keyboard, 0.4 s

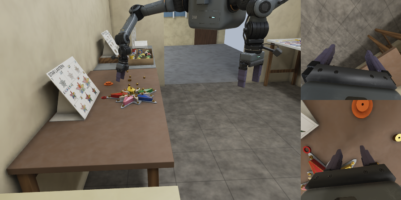R -237 469 1522, -24 97 8, 33 1 94, 56. L 402 301 873, 0 100 0, -81 0 -59, 94. Base. Camera 545, -1 39 92, 100 4 0

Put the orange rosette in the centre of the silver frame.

R> a79 f11 w74 k7 e32 l8
